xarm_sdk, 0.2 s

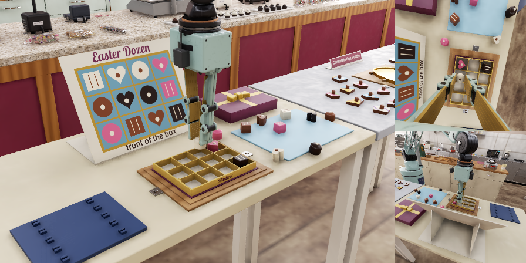R 899 -454 81, 0 0 -100, 1 100 0, 29. Base. Camera 1464 247 503, -56 -71 -42, -78 62 0
arm.set_servo_cartesian([898.7, -453.6, 81.4, 179.9, 0.0, 179.7])
arm.set_gripper_position(139)
base.move(0.0, 0.0, 0.0)

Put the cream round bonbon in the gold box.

arm.set_servo_cartesian([898.7, -453.6, 74.8, 179.9, 0.1, 179.7])
arm.set_gripper_position(137)
base.move(0.2, 0.1, 0.0)
